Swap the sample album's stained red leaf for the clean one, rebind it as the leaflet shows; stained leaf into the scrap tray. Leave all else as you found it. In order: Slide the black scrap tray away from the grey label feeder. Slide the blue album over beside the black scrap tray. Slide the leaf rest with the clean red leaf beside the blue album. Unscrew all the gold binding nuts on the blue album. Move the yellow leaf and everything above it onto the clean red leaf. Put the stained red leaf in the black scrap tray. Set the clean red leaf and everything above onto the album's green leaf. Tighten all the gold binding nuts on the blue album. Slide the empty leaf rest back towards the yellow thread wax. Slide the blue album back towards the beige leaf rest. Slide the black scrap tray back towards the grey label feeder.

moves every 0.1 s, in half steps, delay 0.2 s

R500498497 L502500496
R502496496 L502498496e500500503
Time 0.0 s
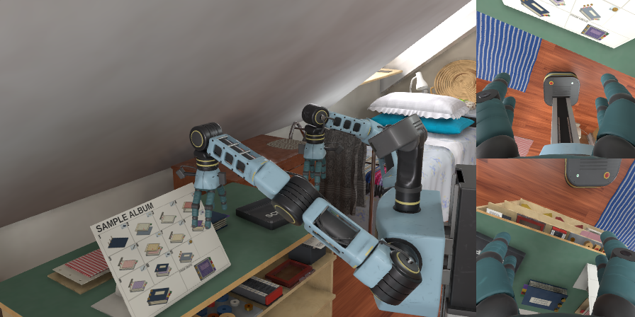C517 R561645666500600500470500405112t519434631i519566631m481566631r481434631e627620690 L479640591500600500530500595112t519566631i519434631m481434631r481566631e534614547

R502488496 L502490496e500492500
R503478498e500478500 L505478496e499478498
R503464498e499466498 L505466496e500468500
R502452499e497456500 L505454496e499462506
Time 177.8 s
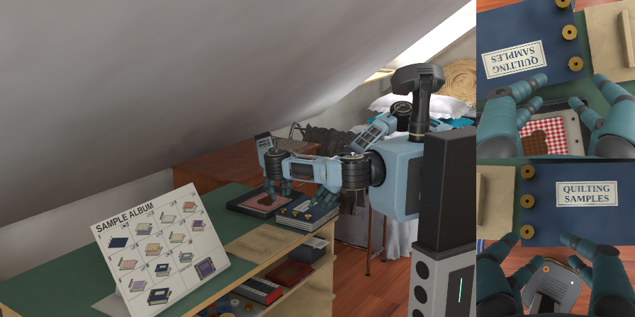C517 R575686718463588528560500580052t518445631i519513629m481525631r481475631e654610745 L539685744528592472424503435057t518555631i519482630m481474632r481527631e533635683

Rt500511500 L481494486527600512500t500488500
Rt500512500 L485496487522606506500t500488500
Rt500512500 L489498485514610501500t500488500
R502500504498500498500t500512500 L493500485510614499500t500488500
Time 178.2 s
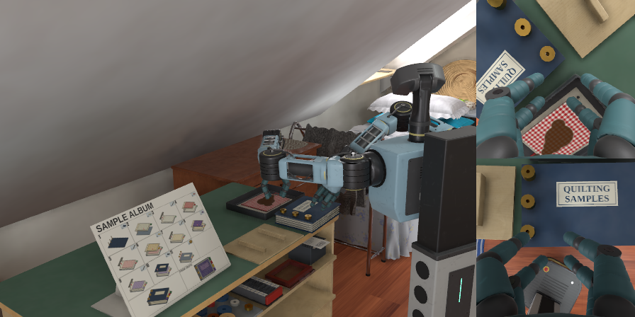C517 R575685718463588528560500580043t518459631i519518631m481519631r481481631e654610745 L534684742505598480401502484046t518540631i519477631m481477631r481524631e528633676

R499500512496500496500t500512500 L495502486508614497500t500496499i500508498m500508498r500492498
R496500526493500491500t500507500i500499500m500499500r500501500 L495502486506614497500t500484495i500526489m500527489r500473489
R493500540489500485500t500510497i500483494m500483494r500517494 L493502485506614495500t500495499i500506498m500506498r500494498
R492500551486500481500t500505500i500500499m500499500r500499500 L493502485504614494500t500499501i500492502m500492502r500508502
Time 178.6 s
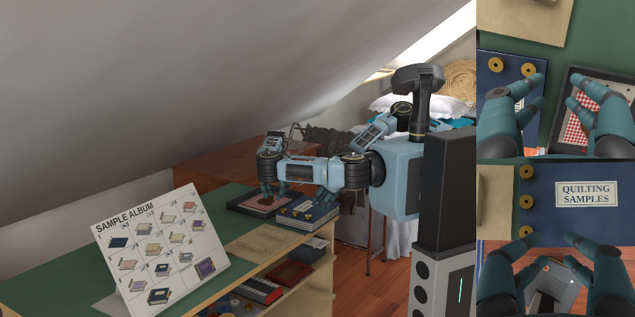C517 R575686720464589527560500580026t518476631i519518631m481518631r481482631e654611745 L532684740494599490416501554029t518526631i519480630m481480631r481520630e525632670

R491502557482500478500t500511497i500487495m500486495r500513495 L493502485505610492500
R491504559482502478500t500500501i500508502m500508502r500492502 L493502487503604494500m500489503
R491506555484500479500 L495502488503594494500
R492508551486500479500i500509503 L497502490501584494500
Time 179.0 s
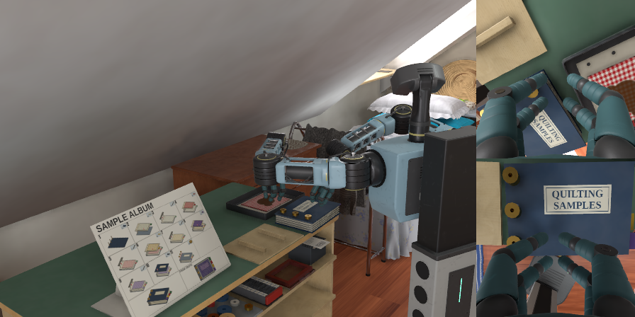C517 R574686727473594520560500580012t518483630i519511629m481511629r481488629e655614747 L530685738493600496459501591024t518522631i519482630m481482630r481519630e523633664

R492510547486500481500 L497502490499576494500e495494484
R494510546485500483500 L497504492499572494500
R494512546485500483500 L497504492499570494500
R496510544487500483500 L497502492498566496500
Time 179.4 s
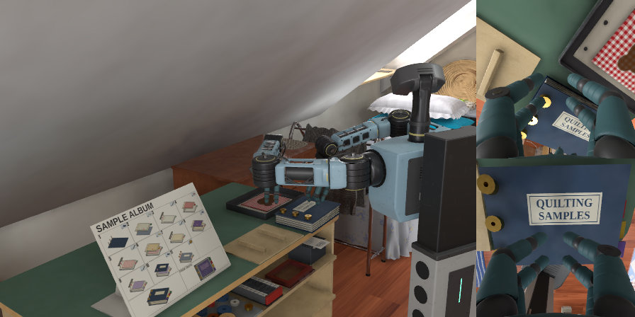C517 R572688737487599510560500580019t518482631i519517631m481517631r481483631e653619747 L529686736496600500515501599030t518523631i519477631m481477631r481523631e522633660

R495510540489500483500 L497502492498562496500
R497508532491500487500 L499502494500548496500
R498506522495500492500 L501500494500536498500
L500500496
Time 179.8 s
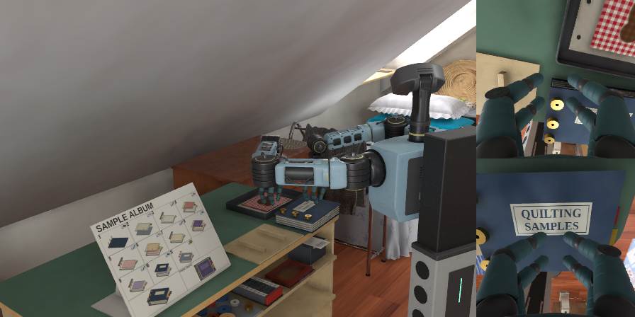C517 R571690743496600503560500580020t518482631i519518631m481518631r481482631e649623744 L528686735499600500547501588030t518523631i519477631m481477631r481523631e521632659

hold
L502498498500502500500
hold
hold
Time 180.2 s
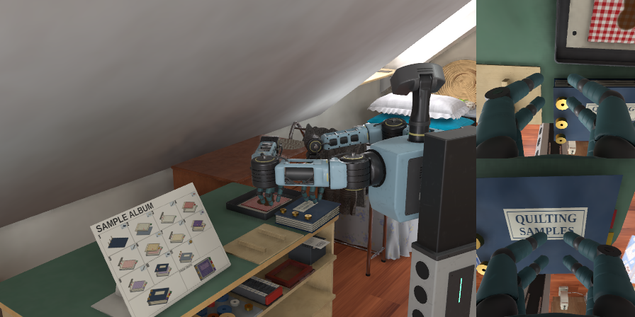C517 R570691746500600500560500580020t518482631i519518631m481518631r481482631e647625742 L528687734500600500561500580030t518523631i519477631m481477631r481523631e521633658

R502502500 L502504500
R502508500 L502508500
R502518502 L504518500
R502526502 L504524498
R502530502 L504530498
R502530502 L504530498
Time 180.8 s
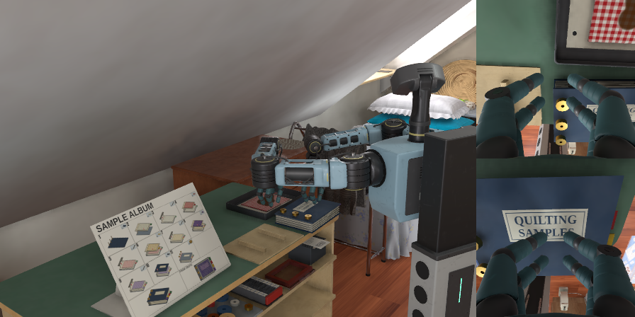C517 R570691746500600500560500580020t518482631i519518631m481518631r481482631e647626742 L528688734500600500560500580030t518523631i519477631m481477631r481523631e521633658

R502526502 L504524500
R502518502 L510518495
R502520502 L543512472
L579506443
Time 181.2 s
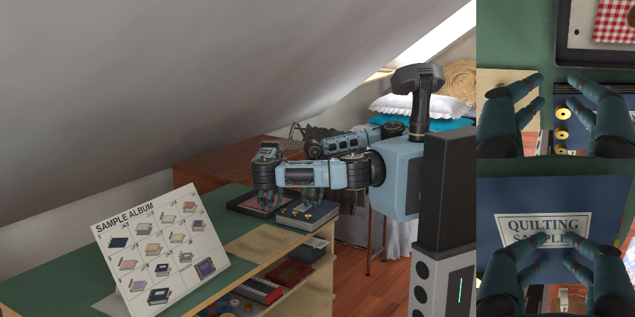C517 R570696747500600500560500580020t518482631i519518631m481518631r481482631e646628742 L528693734500600500560500580030t518523631i519477631m481477631r481523631e521635658

Ri500499500m500499500 L607502421
Rt500506499i500491498m500492498r500508498 L620502406r500494499
Rt500511496i500483493m500483494r500517494 L623500404
Rt500516494i500476489m500476490r500523490 L625500402r500498500
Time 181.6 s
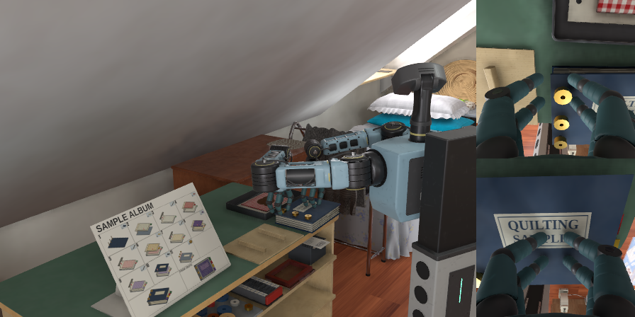C517 R570696747499600500560500580020t518482631i519518631m481518630r481482630e646629741 L539695727499600501560500580030t518523631i519477631m481477631r481526632e520635653

R504516504500502498500t501513496i500484493m500483493r500516493 L625498404e498496478
Rt501492504i500514505m500512504r500488504 L624500410
Rt501488505m500513505r500488505 L601498446
Rt500487505i500514505 L567500496
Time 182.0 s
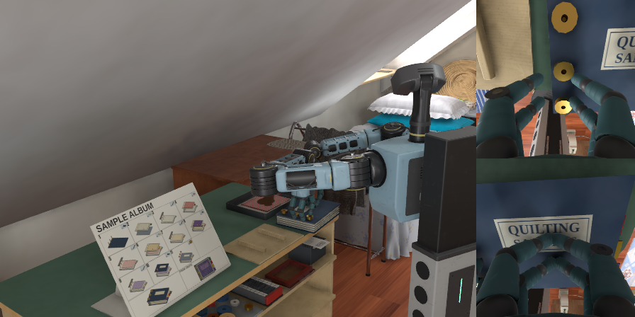C517 R569697746499600500560501580000t518491627i519503625m481505626r481494626e646629741 L556695714499600502560499580034t519527632i519477631m481477631r481527632e520636646

Rt500487505i500510504m500511504r500489504 L498500544
Rt500487505i500509504m500511504r500489504 L439502575
Rt500487504i500510503m500511503r500489503 L398500588
Rt501487504i500510503m500511503r500489503 L382498594
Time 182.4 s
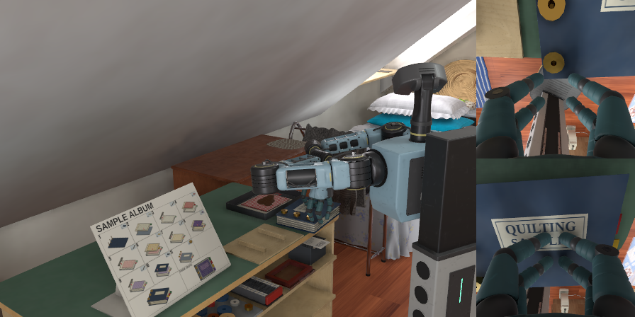C517 R570696747499600500561500580010t518487629i519513629m481512629r481488629e646629741 L571695708499600500560500580030t518524631i519477631m481477631r481523631e520636651

Rt501487503m500510503r500489503 L376498594
Rt501487503i500509502m500510503 L373498597m500504499
Rr500491503 L375500598i500504499e510494547
Rt500489503 L380498590m500506499
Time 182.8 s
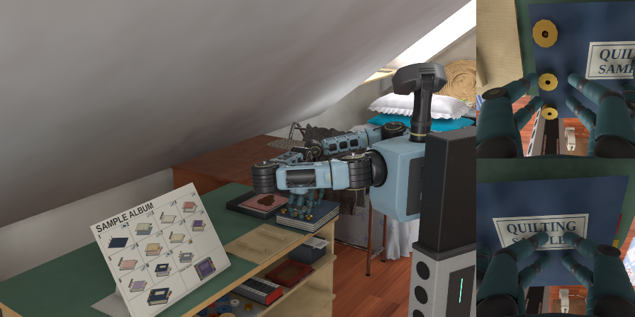C517 R570696747499600501561500579018t519483631i519517631m481517630r481483630e646629741 L553695723501600499560500580034t518523631i519473632m481475632r481523631e521636654

L403498550m500502500
L436496500m500504499
Rt499491502i500504501 L500498454
Ri500503501 L561498425
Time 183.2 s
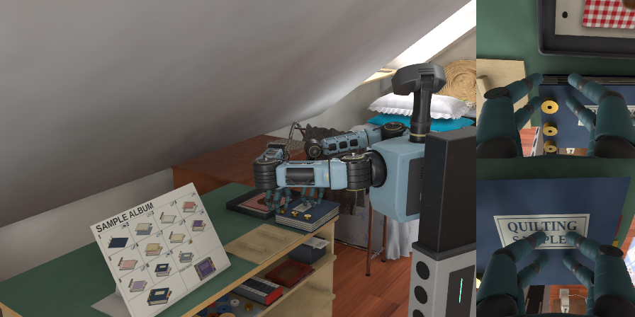C517 R570696747499600500561500579024t519481631i519520631m481518631r481481631e646629741 L535695736501600499560500580031t518523631i519476631m481473632r481523631e522636662

Rt499492502i500502501 L602500412
Rr500494502 L620500406
Rt500493502i500501501m500507502 L625500404
Rt500494502m500506502 L625500402
